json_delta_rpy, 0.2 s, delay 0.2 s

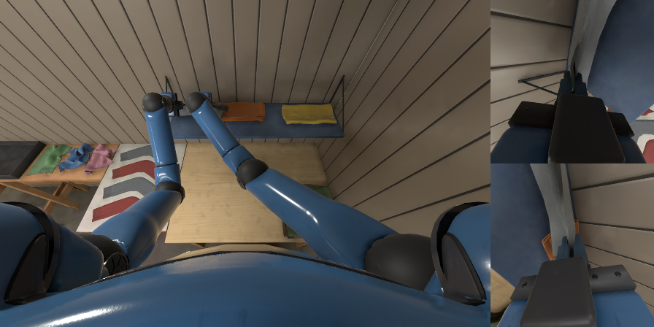R 750 168 453, 77 0 -64, 64 0 77, 11. L 749 315 452, 77 0 -64, -64 0 -77, 9. Base. Head 0 58. Camera 101 1 968, 53 0 -85, 0 -100 0

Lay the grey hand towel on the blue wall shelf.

{"right": {"position": {"x": -17.0, "y": -0.5, "z": -13.1}, "rotation": {"roll": 0.1, "pitch": 2.2, "yaw": 0.1}, "grip": 0.07}, "left": {"position": {"x": -18.0, "y": 0.0, "z": -13.9}, "rotation": {"roll": 0.0, "pitch": 1.6, "yaw": 0.0}, "grip": 0.06}}
